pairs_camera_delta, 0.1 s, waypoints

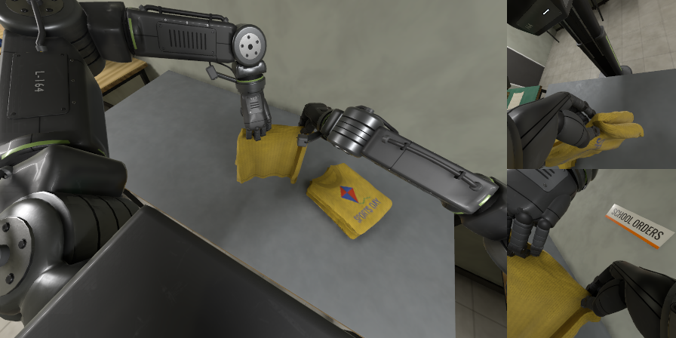R 135 -111 537, -12 26 96, -8 -97 25, 0, tips 14 32 104, 18 45 106, 3 44 106, -11 38 102, -23 40 92. L -9 -103 530, -3 26 97, -25 -94 24, 2, tips 13 -36 103, 20 -51 105, 3 -50 104, -11 -48 103, -23 -48 91. Base. Head 30 55. Camera 684, 0 -57 -82

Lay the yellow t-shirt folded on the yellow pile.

R: position x=+0 y=+0 z=+0 rotation rx=-0.4 ry=+0.0 rz=-0.1 grip=-1 thumb thumb_x=+5 thumb_y=+40 thumb_z=-26 index index_x=-4 index_y=-27 index_z=-15 middle middle_x=+1 middle_y=-13 middle_z=-8 ring ring_x=+0 ring_y=+0 ring_z=+0 little little_x=+0 little_y=+0 little_z=+0 | L: position x=-1 y=+0 z=+1 rotation rx=-0.3 ry=-0.1 rz=-0.1 grip=-2 thumb thumb_x=+6 thumb_y=-33 thumb_z=-22 index index_x=-4 index_y=+21 index_z=-9 middle middle_x=+1 middle_y=+9 middle_z=-4 ring ring_x=+0 ring_y=+1 ring_z=-1 little little_x=+0 little_y=+0 little_z=+0 | base forward=+12 left=-44 turn_left=+2.0 | head pan=-0.6 tilt=+0.0
